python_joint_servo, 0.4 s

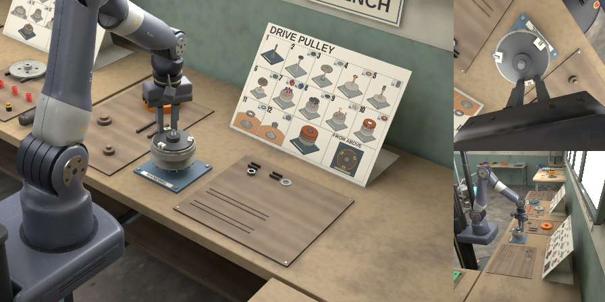R joints -4 24 102 0 55 123, 433 26 99, 0 0 -100, -88 47 0, 24. Torso joints 447. Base. Camera -681 -969 1000, 68 49 -54, 61 -79 5
arm.servo_j([-0.077, 0.412, 1.779, -0.001, 0.953, 2.139])
arm.gripper.move(0.024)
torso.move(0.447)
base.move(0.000, 0.000, 0.000)

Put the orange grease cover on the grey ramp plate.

arm.servo_j([-0.088, 0.401, 1.748, -0.001, 0.994, 2.149])
